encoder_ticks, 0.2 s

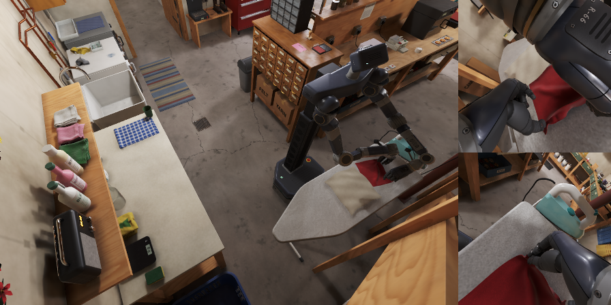R joints -10 48 -61 63 55 -66 -33, 414 165 62, 0 -14 -99, -2 99 -14, 0, tips 19 46 125, 23 57 127, 8 51 127, -12 47 122, -28 49 110. L joints 19 55 -56 44 82 -87 -96, 535 95 74, -1 -4 -100, 33 94 -5, 32, tips 15 -14 125, 15 -80 125, 6 -43 75, -10 -40 66, -21 -39 60. Torso joints 702. Base. Camera 575 -1147 1467, -48 28 -83, 54 84 -4
1929,2594,1355,2764,2678,1294,1677,0,19,46,125,23,57,127,8,51,127,-12,47,122,-28,49,110,2266,2672,1412,2554,2985,1055,961,32,15,-14,125,15,-80,125,6,-43,75,-10,-40,66,-21,-39,60,702,0,0,2048

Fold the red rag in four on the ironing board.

1928,2595,1355,2764,2679,1294,1677,0,20,82,106,19,30,116,5,38,120,-12,47,122,-27,49,110,2260,2673,1411,2553,2982,1056,961,32,15,-14,125,15,-79,125,7,-43,75,-10,-40,65,-21,-39,60,702,0,0,2048
